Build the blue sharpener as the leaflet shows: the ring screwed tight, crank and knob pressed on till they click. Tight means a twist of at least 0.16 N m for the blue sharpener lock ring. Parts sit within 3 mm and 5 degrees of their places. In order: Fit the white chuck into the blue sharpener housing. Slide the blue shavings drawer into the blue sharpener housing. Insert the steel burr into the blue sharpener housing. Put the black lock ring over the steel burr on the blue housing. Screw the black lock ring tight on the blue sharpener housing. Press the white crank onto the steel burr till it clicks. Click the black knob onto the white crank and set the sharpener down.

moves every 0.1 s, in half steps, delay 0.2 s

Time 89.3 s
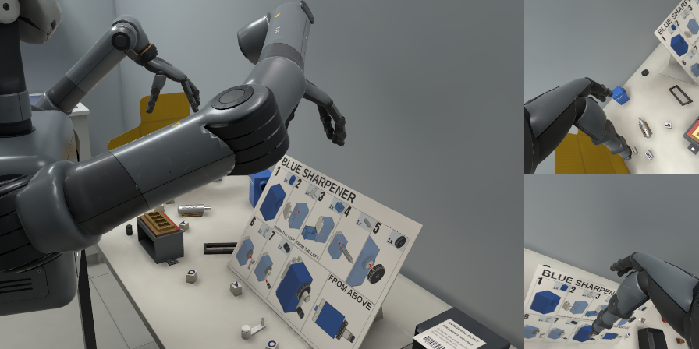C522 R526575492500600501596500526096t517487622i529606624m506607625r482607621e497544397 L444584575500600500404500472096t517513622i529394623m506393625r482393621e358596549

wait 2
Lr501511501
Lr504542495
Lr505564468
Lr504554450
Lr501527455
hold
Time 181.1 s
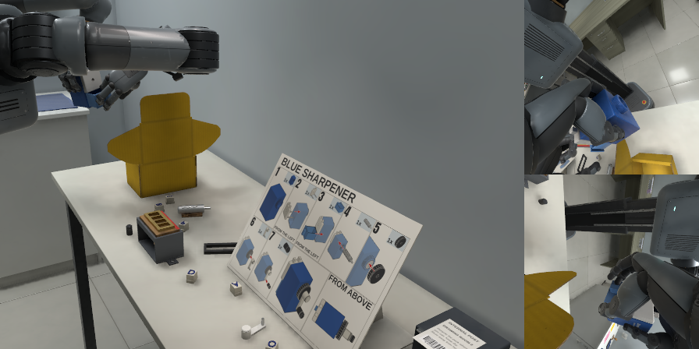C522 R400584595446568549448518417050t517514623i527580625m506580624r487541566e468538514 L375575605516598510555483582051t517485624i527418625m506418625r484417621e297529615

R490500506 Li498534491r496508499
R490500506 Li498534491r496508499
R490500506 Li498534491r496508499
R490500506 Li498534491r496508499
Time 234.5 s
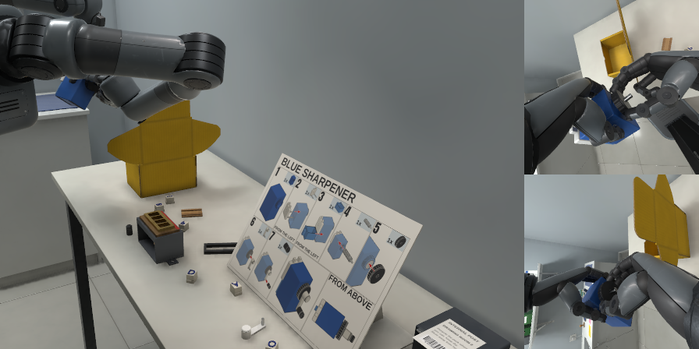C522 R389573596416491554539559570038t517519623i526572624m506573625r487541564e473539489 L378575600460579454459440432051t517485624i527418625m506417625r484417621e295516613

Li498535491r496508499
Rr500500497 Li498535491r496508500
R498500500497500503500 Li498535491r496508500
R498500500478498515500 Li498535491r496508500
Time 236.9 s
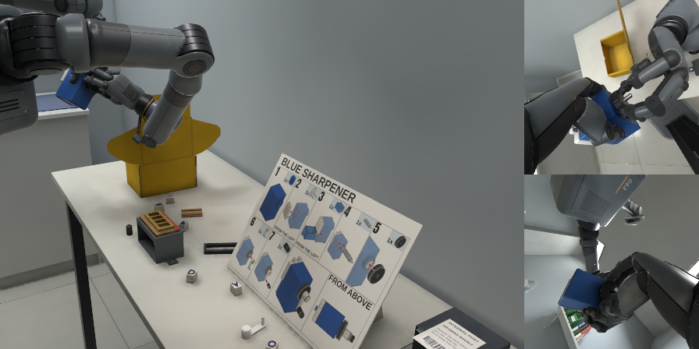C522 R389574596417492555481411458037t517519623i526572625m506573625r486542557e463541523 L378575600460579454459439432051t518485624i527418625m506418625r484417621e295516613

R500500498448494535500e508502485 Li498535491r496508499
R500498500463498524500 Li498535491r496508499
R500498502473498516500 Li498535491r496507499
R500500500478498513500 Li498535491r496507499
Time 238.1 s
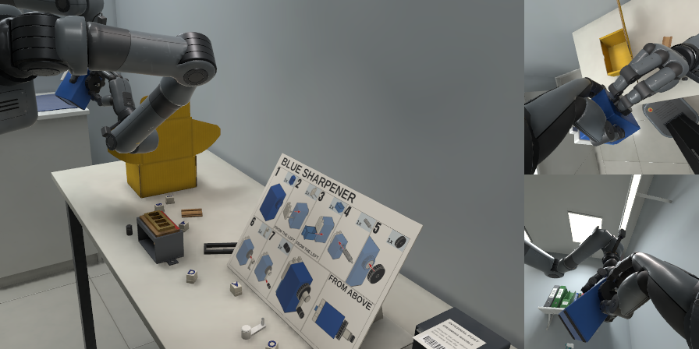C522 R389573596417491555523404519037t517519623i526572625m506573625r486542557e465543519 L378575600459578452460438432051t517485624i527418625m506417625r484417621e295516614

R499498498t502513498i499494499m500492498 Lt507446476i498535491r496508499
Rt500501500i500499500m500499500 Li498535491r496508499
R502498499510502494500t500499500i500501500m500501500 Li498534491r496508500
R505500495532504479500t500499500i500502500m500502500 Li498535491r496508500
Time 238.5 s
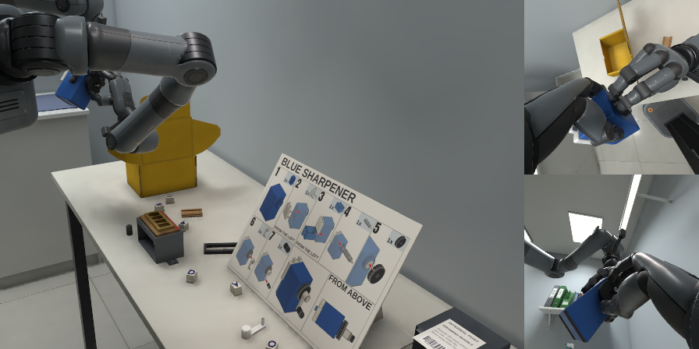C522 R388573596417491555523404519038t517519624i526572625m506574625r486542557e465543519 L378575600459578453460438432051t516485624i527418625m506417625r484417621e295516614

R505500495556506464500t500499500i500502500m500502500e492500517 Li498535491r496508500
R503500497578508451500t500498500i500503500m500503500 Li498535491r496508499
R498500501581508447500t500492500i501508500m500507500r500499503e491488520 Li498534491r496508499
R495502503571506453500r500499505 Li498534491r496508499
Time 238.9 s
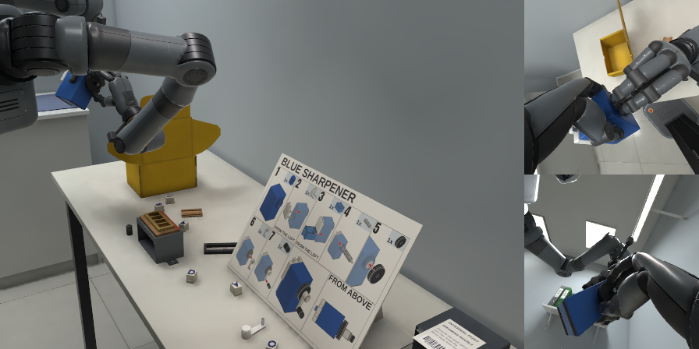C522 R389573595417491555503401488043t517516624i526574625m506576625r486542557e464543521 L378575600460579453460439432051t516485624i527418625m506417625r484417621e295516614

R493500502549504467500t500506500i500495500m500494500r500498510 Li498534491r496508499
R496500499522502485500t500507500i500495500m500494500 Li498535491r496508499
Li498535491r496508499
Rt500501500i499494500m500494500 Li498534491r496508499
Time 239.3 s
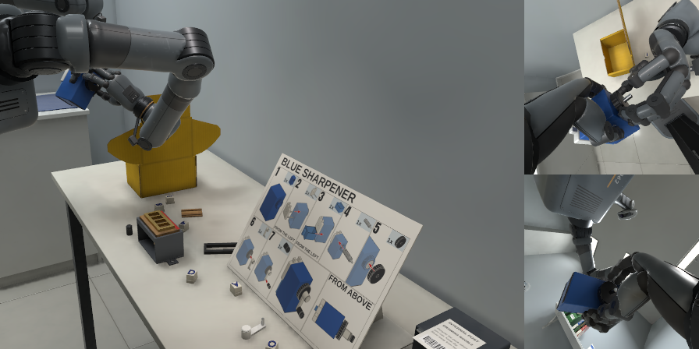C522 R388573596417491555473420447048t517514624i526577625m506578625r487540564e463541523 L378575600460579453460439432051t516485624i527418625m506417625r484417621e295516614

R500498500 Li498534491r496508500
Ri500498500m500499499 Li498534491r496508500
Rt501510499i500498499m500497498r500500499 Li498535491r496508500
Rt502519496i500494498m500493497r500500497 Li498535491r496508499
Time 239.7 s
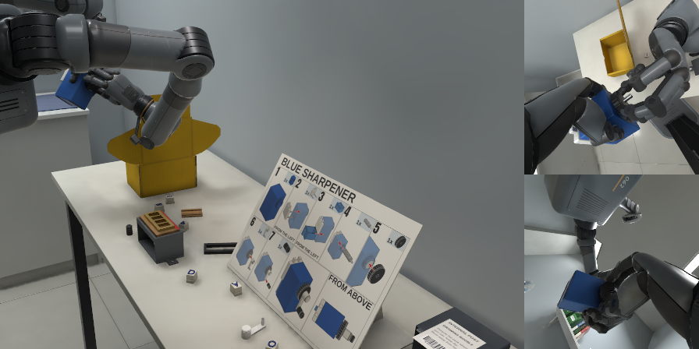C522 R388573595417491555473420446041t517515624i526572625m506573626r487540567e463541523 L378575600460579453460439432051t516485624i527418625m506417625r484417621e295516614

Rt502526494i499489497m500489496 Li498535491r496508499
Rm500488496r500500497 Li498534491r496508499
Ri499487497m500487496r500500497 Lt508446476i498534491r496508499
Rr500500497 Li498534491r496508499
Rr500500497 Li498534491r496508499
Li498535491r496508499
Ri499488498r500500497 Li498535491r496508499
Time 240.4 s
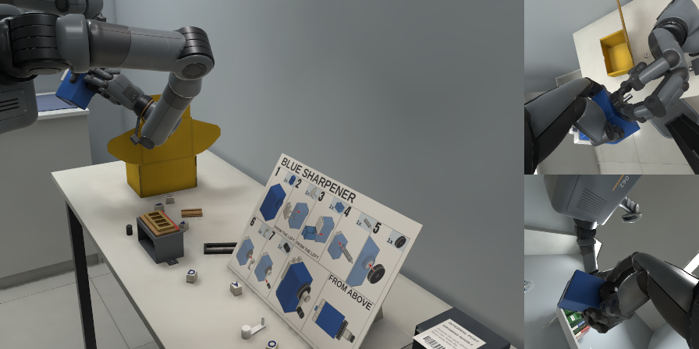C522 R388573596417491555473420447038t516518623i526572624m506572624r487540561e463541523 L378575600460578453460439432051t517485624i527418625m506417625r484417621e295516614

Li498535491r496508499
Li498535491r496508500
R500500498495498505500t503525494r500501498 Li498534491r496508500
R500500500487498509500 Li498534491r496508500
R500498500483498512500e500502500 Li498535491r496508499
R500498498480498514500r500502499 Li498535491r496508499
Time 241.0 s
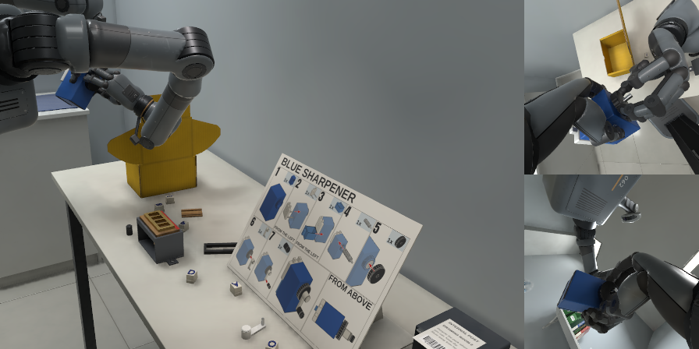C522 R388574596417491554475418449038t515518623i526572625m506573624r487541557e463542523 L378575600460578453460439432051t517485624i527418625m506417625r484417621e295516614

R500498498480498514500 Li498535491r496508499
R500498498481498512500t507525494 Li498535491r496508499
R500500500484500508500 Li498535491r496508499
R502500500490500508500 Lt506446476i498535491r496508499
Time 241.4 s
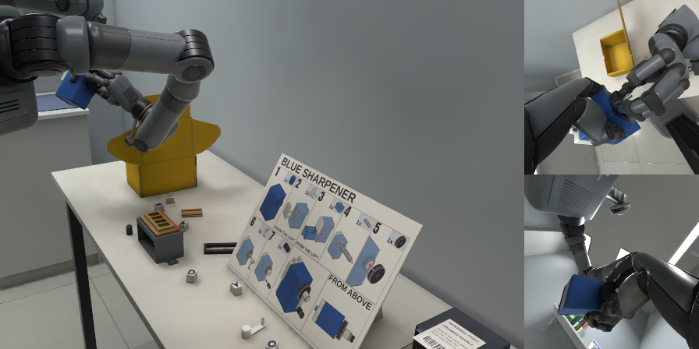C522 R388573595416491554484410460037t514518623i526570625m506573625r486543556e463542523 L378575600460578452460438432051t518485624i527418625m506418625r484417621e295517613

R502500500492500506500 Li498535491r496508499
R502498500493500504500 Li498535491r496508499
R500500500502500499500 L500498500500500500500i498535491r496508499
Li498535491r496508499
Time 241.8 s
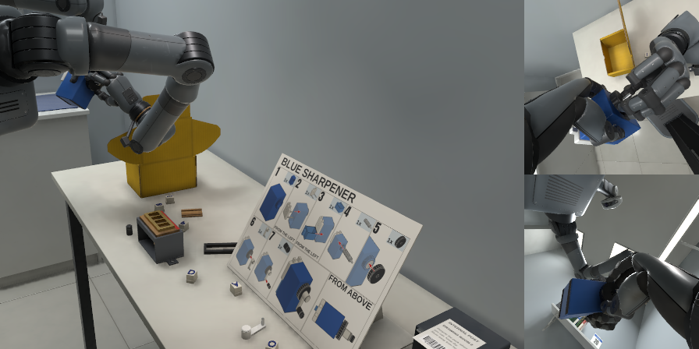C522 R388573595417491554489406467037t515519623i526570625m506573625r486543556e464543522 L378575600460578452460438432051t518485624i527418625m506418625r484417621e295517614

Li498535491r496508499
Li498535491r496508499
Li498535491r496508499
R500498498495500503500 Li498535491r496508499
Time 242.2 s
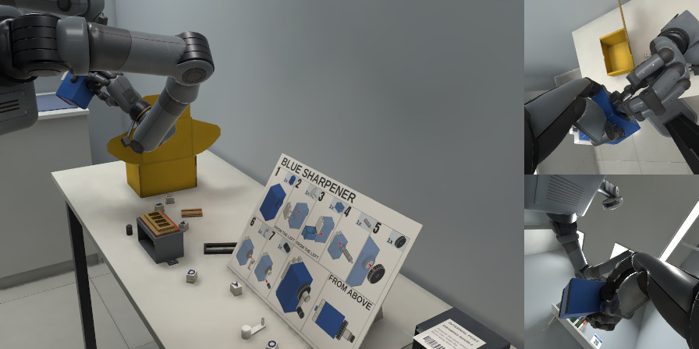C522 R388574596417490554488407465037t516519623i526570625m506573625r486543556e463543523 L378575600460578452461437433051t517485624i527418625m506418625r484417621e296517614

R500498498488500507500t506524494 Li498535491r496508499
R500498498483500510500 Li498535491r496508499
R500498500481498512500 Li498535491r496508499
R500500500481498512500 Li498535491r496508499
R502500500486500509500 Li498535491r496508499
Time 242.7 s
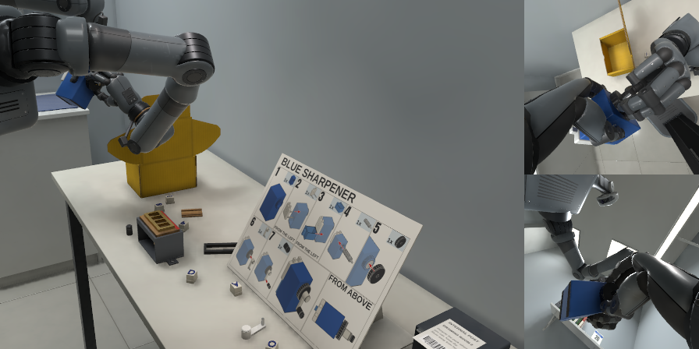C522 R388573595417491555493404473036t516519623i526570625m506573625r486543556e464544521 L378575600460578451461437433051t517485624i527418625m506418625r484417621e296517614

R500498500505500497500 L500498500500500500500i498535491r496508499
Li498535491r496508499
R500500500 Li498535491r496508499
Li498535491r496508499
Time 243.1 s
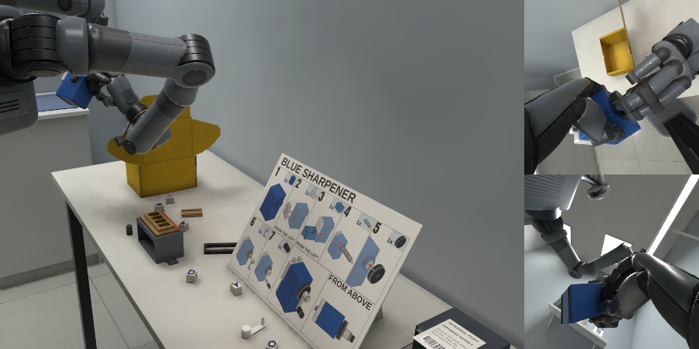C522 R388573595417491555495403476036t516519623i526569624m506574625r486543556e464544521 L378575600459577450461436433051t517485624i527418625m506418625r484417621e296517614

L499498498i498535491r496508499
Rt504516498i500494499m500491498 Li498535491r496508499
R498498500t501504500i500499500m500498500 Li498535491r496508499
Rt500499500i500501500m500501500 Li498535491r496508499
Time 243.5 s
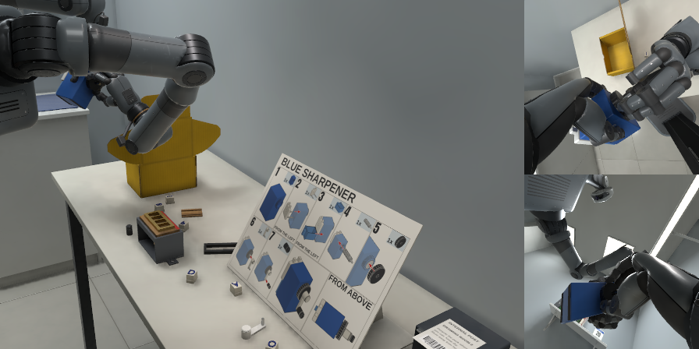C522 R388573595417491554494403475036t517519623i526569624m506574625r486543556e464544521 L378575600460577451461437433051t517485624i527418625m506417625r484417621e296517614

Rt500499500i500501500m500501500 Li498535491r496508499
Rt500499500i500502500m500502500 Li498535491r496508499
Rt500498500i500502500m500502500 Li498535491r496508499
R498500500t501494500i501510500m500507500r500499502 Li498535491r496508499
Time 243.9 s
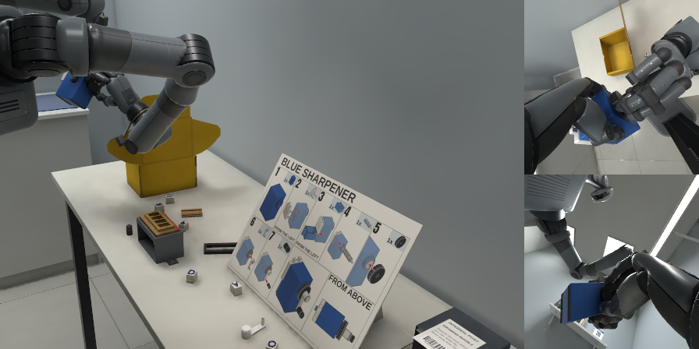C522 R388573595417491555495403476040t516517624i526571625m506575625r486543556e464544521 L378575600460577451461437433051t517485624i527418625m506417625r484417621e296517614

Rt501488500i501514500m500511500r500499505 Li498535491r496508499
R500500498t500490500i501513500r500499505 Li498535491r496508500
R508500494t500495500r500499505 Li498535491r496508500
R518502486r500499505 Li498535491r496508500
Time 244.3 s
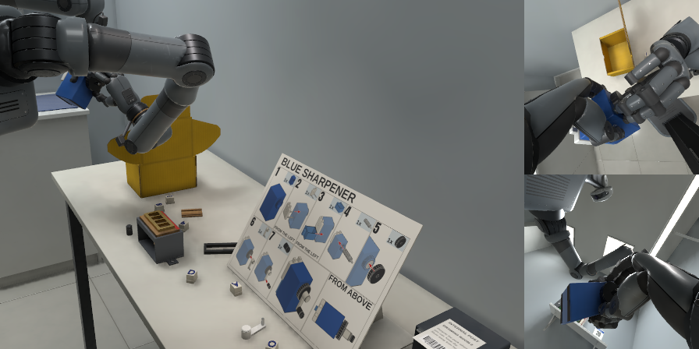C522 R388573596417491554495403476058t517509624i527582625m506584625r487542559e464544521 L378575600460577451461437433051t517485624i527418625m506417625r484417621e296517614

R528506476501500496500r500499505 Li498535491r496508499
R542510463504498493500t500505500i500497500m500496500r500499504e515482473 Li498535491r496508499
R552518447508496483500t500510500i499491500m500490500e520474462 Li498535491r496508499
R558526432510496474500t500512500i499489500m500488500e522470450 Li498535491r496508499
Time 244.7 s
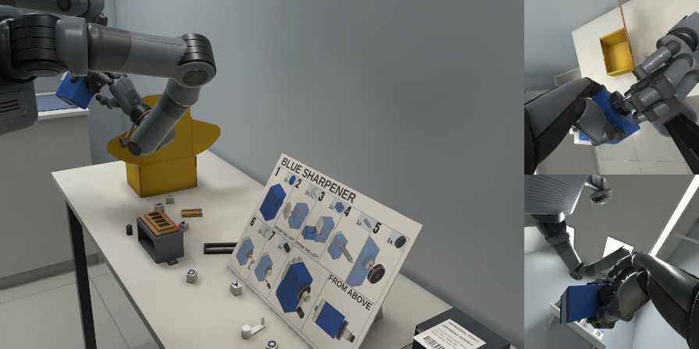C522 R393574592416492554493403475064t517506624i527587625m506587625r487541565e466542517 L378575600460577451461437433051t517485624i527418625m506417625r484417621e296517614

R563534418513494464500t500503500i500499500m500498499e522462442 Li498535491r496508499
R565538409517490457500t500498500i500499500m500498499e522470427 Li498535491r496508499
R566542405517488455500t500502500i500497500m500498500e517474420 Li498535491r496508499
R564544404515488454500m500496500e512476416 Li498535491r496508499
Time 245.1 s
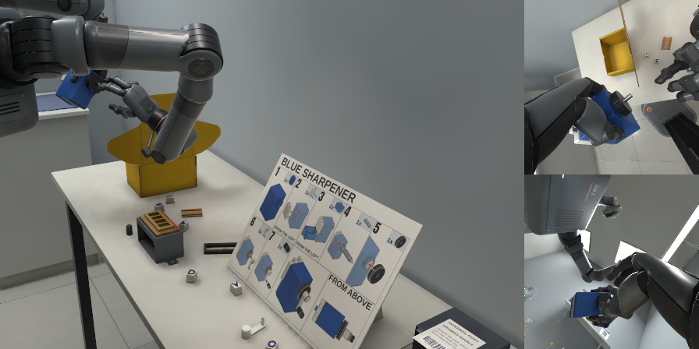C522 R406581576415507551473410467047t517516624i526579625m506578625r487540567e471535503 L378575600460577451461437433051t517485624i527418625m506417625r484417621e296518613

R564546406516488452500e505478419 Li498535491r496508499
R564546406514486452500t500506499i500496499m500496499e500468432 Li498535491r496508499
R564544406513484454500t500500499i500499500m500499500e496472433 Li498535491r496508499
R564544406513484454500t500501500e492476432 Li498535491r496508500
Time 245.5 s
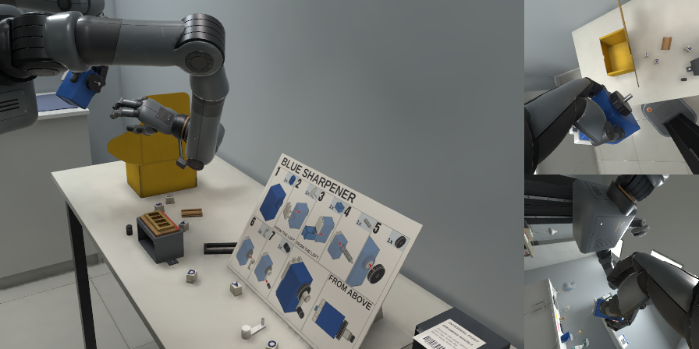C522 R420592555418531547447429454041t517518624i526575625m506575625r487540567e473529486 L378575600460577451461437433051t517485624i527418625m506417625r484417621e296517614

R564544406511482453500e487476433 Li498535491r496508500
R564542406509482455500m500501500e485472443 Li498535491r496508500
R562544406507480454500 Li498535491r496508499
R562546406507478454500 Li498535491r496508499
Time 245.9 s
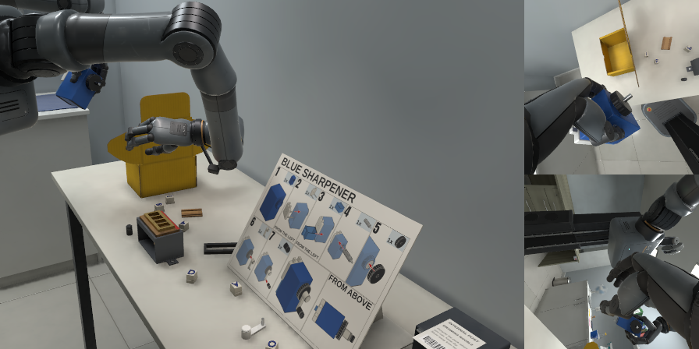C522 R434602535427554542432454442039t517519623i526574625m506574625r487540567e470524471 L378575600460577451461437433051t517485624i527418625m506417625r484417621e296517614

R564546406506476456500 Li498535491r496508499
R564544406504476458500 Li498535491r496508499
R564544406502476459500 Li498535491r496508499
R561546408502474459500 Li498535491r496508499
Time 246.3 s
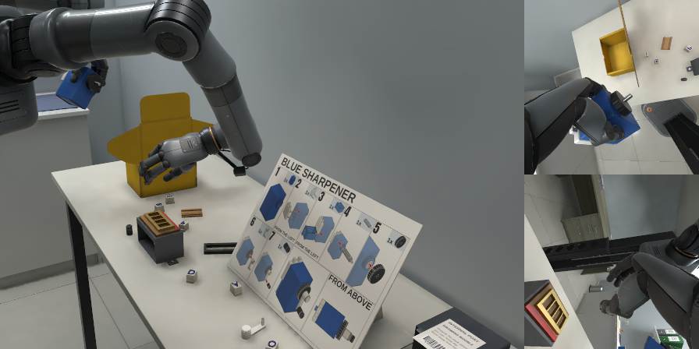C522 R448613514442574535432480430039t517519624i526574625m506575624r487540567e466519460 L378575600460577451461437433051t517485624i527418625m506417625r484417621e296517614

R561546408499472461500 Li498535491r496508499
R563546408497470462500 Li498535491r496508499
R563546408496470464500 Li498535491r496508499
R563548408494468464500 Li498535491r496508499
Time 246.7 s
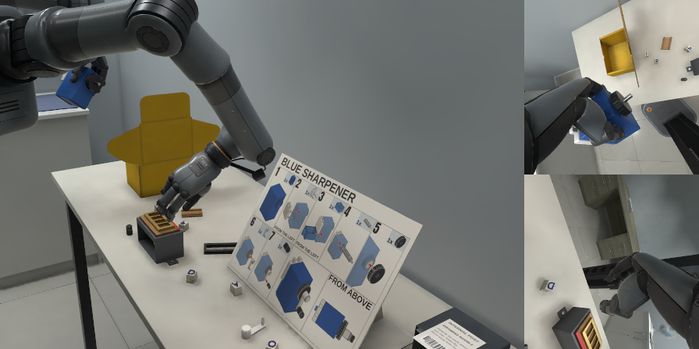C522 R462623493460588526443499418039t517519624i526574625m506575624r487540567e461517453 L378575600460577451461437433051t517485624i527418625m506417625r484417621e296517614

R563548408492468465500 Li498535491r496508499
R563548408491466469500 Li498535491r496508500
R563546408491464471500 Li498535491r496508500
R561546410488466472500 Li498535491r496508500
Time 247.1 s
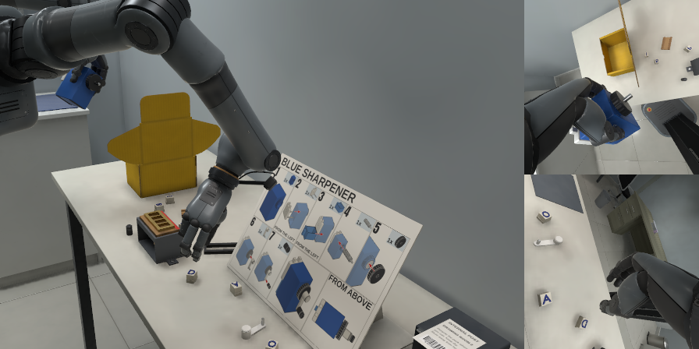C522 R477634472479597515465507407039t517519624i526574625m506575624r487540567e460516451 L378575600460577451461437433051t517485624i527418625m506417625r484417621e296517614

R555544419487468476500 Li498535491r496508499
R547538431488472481500 Li498535491r496508499
R535526451491480487500 Li498535491r496508499
R522516470496488493500 Li498535491r496508499
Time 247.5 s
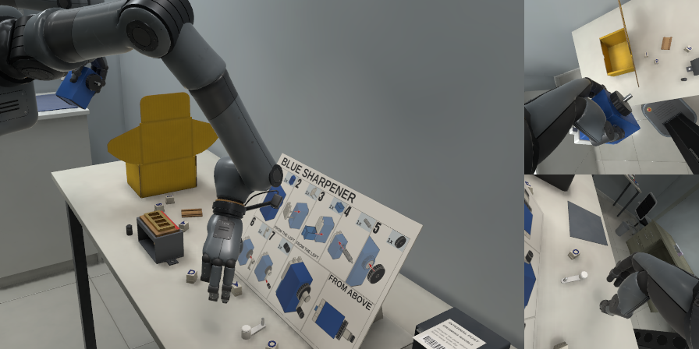C522 R490644453494600503490502401039t517519624i526574625m506575624r487540567e462519453 L378575600460577451461437433051t517485624i527418625m506417625r484417621e296517614

R510508486499494496500 Li498535491r496508499
R501502496499498498500 Li498535491r496508499
Li498535491r496508499
Li498535491r496508499
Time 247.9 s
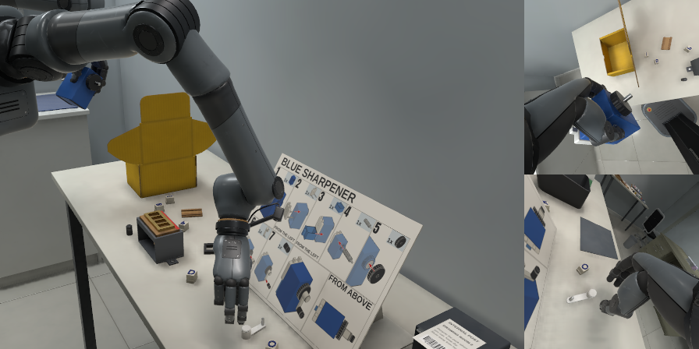C522 R494647447499600500498500400039t517519624i526574625m506575624r487540567e463520454 L378575600460577451461437433051t517485624i527418625m506417625r484417621e296517614

R502502500 Li498535491r496508499
R504506501 Li498535491r496508499
R504508499 Li498535491r496508499
R504510499 Li498535491r496508500
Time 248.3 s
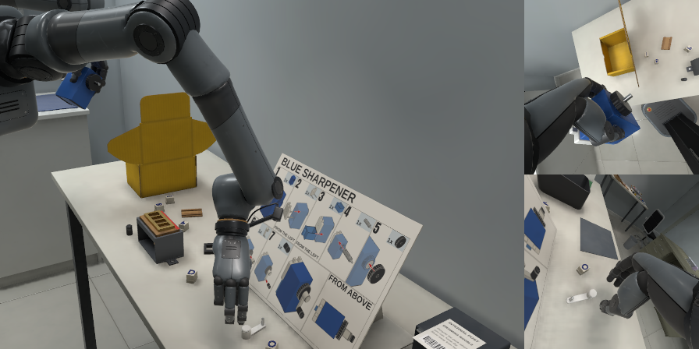C522 R494647447499600499498499400039t517519624i526574625m506575624r487540567e463521455 L378575600460577451461437433051t517485624i527418625m506417625r484417621e296517614

R504510499 Li498535491r496508500
R504508499 Li498535491r496508500
R504508499 Li498535491r496508499
R504510501502502499500 Li498535491r496508499
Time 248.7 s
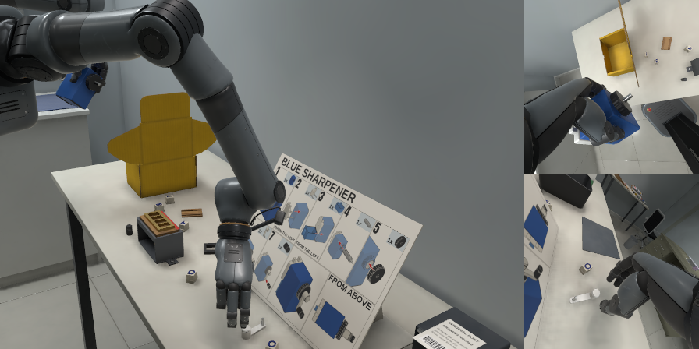C522 R495649447499600499498499400039t517519624i526574625m506575624r487540567e465522456 L378575600460577451461437433051t517485624i527418625m506417625r484417621e296517614

R504510501 Li498535491r496508499
R506510499 Li498535491r496508499
R506510499 Li498535491r496508499
R504510499 Li498535491r496508499
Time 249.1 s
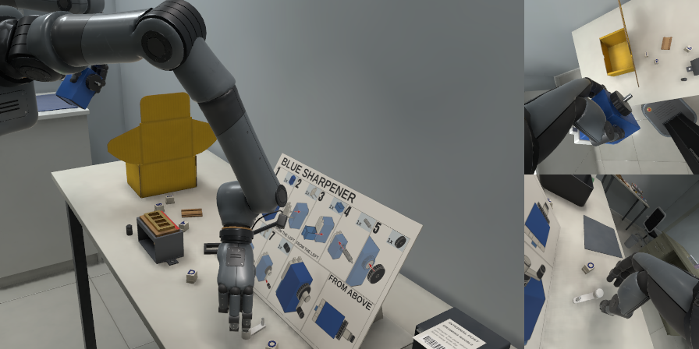C522 R496651448500600500497500400039t517519624i526574625m506575624r487540567e466524458 L378575600460577451461437433051t517485624i527418625m506417625r484417621e296517614

R504510499 Li498535491r496508499
R504510499 Li498535491r496508499
R504510501 Li498535491r496508499
R504510499 Li498535491r496508499
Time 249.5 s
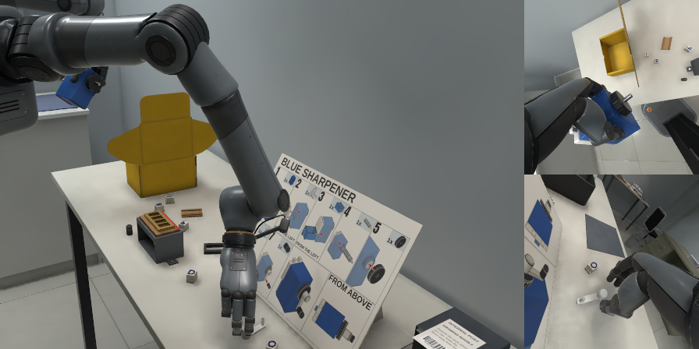C522 R498654447500600500497500400039t517519624i526574625m506575624r487540567e467526460 L378575600460577451461437433051t517485624i527418625m506417625r484417621e296517614

R504510499 Li498535491r496508499
R502510500 Li498535491r496508500
R502510500 Li498535491r496508500
R500510500 Li498535491r496508500
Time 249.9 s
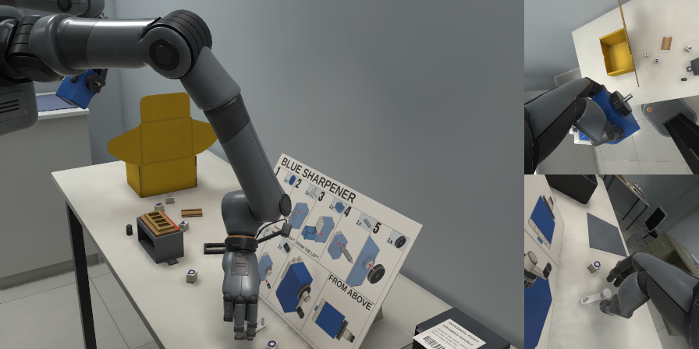C522 R499656447500600500497500400039t517519624i526574625m506575624r487540567e467528461 L378575600460577451461437433051t517485624i527418625m506417625r484417621e296517614

R498510500 Li498535491r496508499
R498510500 Li498535491r496508499
R500510498 Li498535491r496508499
R500512498 Li498535491r496508499
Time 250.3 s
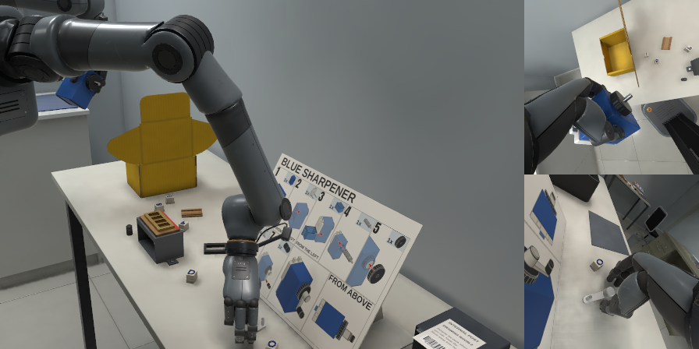C522 R499658448500600500497500400039t517519624i526574625m506575624r487540567e468530462 L378575600460577451461437433051t517485624i527418625m506417625r484417621e296517614

R500512500 Li498535491r496508499
R500500500 Li498535491r496508499
Li498535491r496508499
Li498535491r496508499
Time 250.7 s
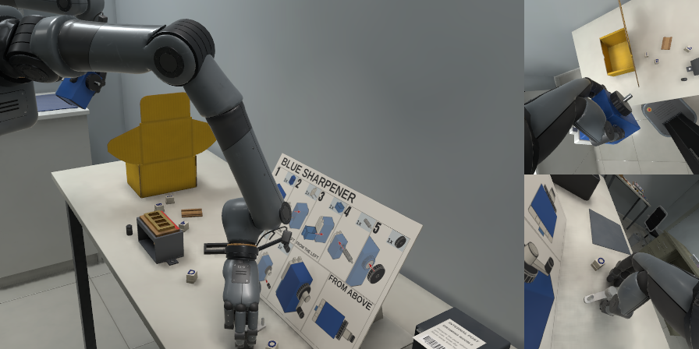C522 R499659447500600500497500400039t517519624i526574625m506575624r487540567e468531463 L378575600460577451461437433051t517485624i527418625m506417625r484417621e296517614

Li498535491r496508499
Li498535491r496508499
Li498535491r496508499
R498500500 Li498535491r496508500
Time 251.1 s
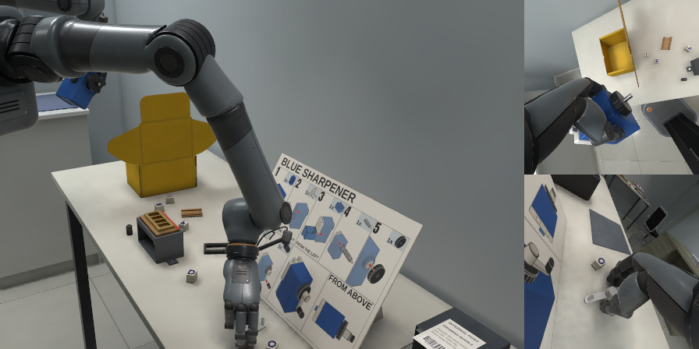C522 R499659447500600500497500400039t517519624i526574625m506575624r487540567e468531463 L378575600460577451461437433051t517485624i527418625m506417625r484417621e296517614

R498496500 Li498535491r496508500
R500492500t500502500i500497500m500498500 Li498535491r496508500
R500492500t500505500i499494500m500495500 Li498535491r496508499
Li498535491r496508499
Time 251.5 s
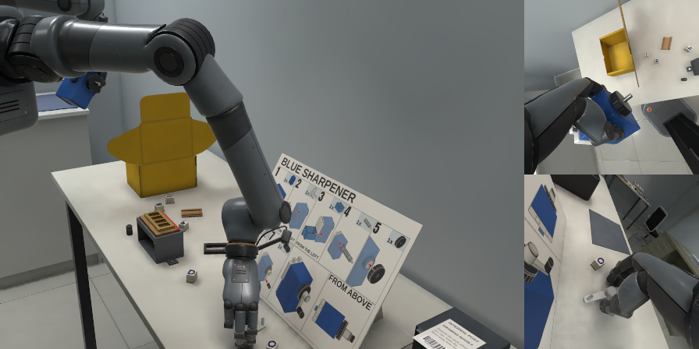C522 R499659447500600500497500400038t517520624i526574625m506574624r487540567e468530462 L378575600460577451461437433051t517485624i527418625m506417625r484417621e296517614

Rt500505500i499494500m500495500 Li498535491r496508499
R500500500t500504500i499494500m500495500 Li498535491r496508499
Rt500504500i499494500m500495500 Li498535491r496508499
Rt500504500i499494500m500495500 Li498535491r496508499
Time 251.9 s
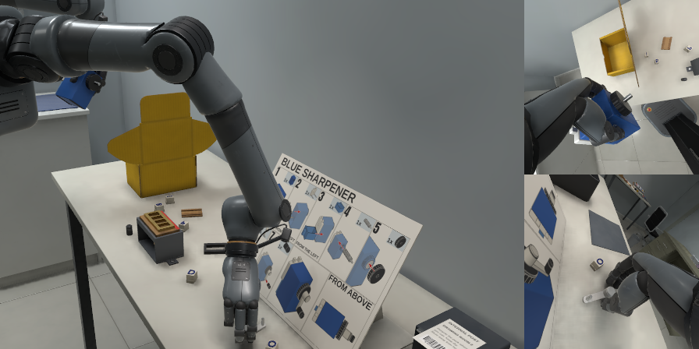C522 R499658448500600500497500400026t517525624i525566625m506568625r487540567e468530462 L378575600460577451461437433051t517485624i527418625m506417625r484417621e296517614

Rt500504500i499494500m500495500 Li498535491r496508499
Rt500504500i499494500m500495500 Li498535491r496508499
Rt500505500i499493500m500495500 Li498535491r496508499
Rt500500499i500498499m500495500 Li498535491r496508499
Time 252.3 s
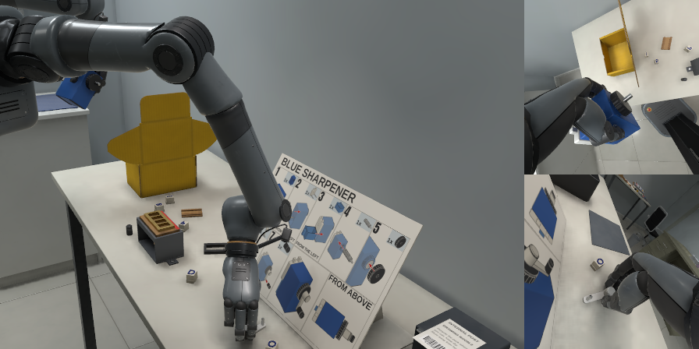C522 R499658448500600500497500400015t517529624i525560625m506562625r487540567e468530462 L378575600460577451461437433051t517485624i527418625m506417625r484417621e296517614

Rm500495500 Li498535491r496508499
Rt501507498i500495498m500498499 Li498535491r496508500
Rt502519495i499490497m500495497r500500498 Li498535491r496508500
Rt502524493i499487496m500493496r500500497 Li498535491r496508500
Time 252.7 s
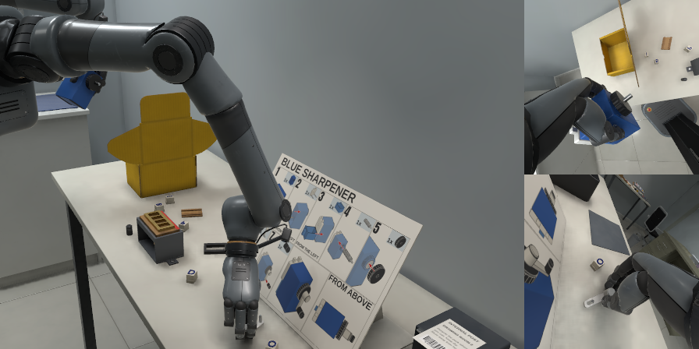C522 R499658448500600500497500400013t517529623i524557624m506558625r487540567e468530462 L378575600460577451461437433051t517485624i527418625m506417625r484417621e296517614

Rm500492496 Li498535491r496508499
Rt502520494r500500497 Li498535491r496508499
Rr500500497 Li498535491r496508499
Ri499487495 Li498535491r496508499
Rt503520493r500500497 Li498535491r496508499
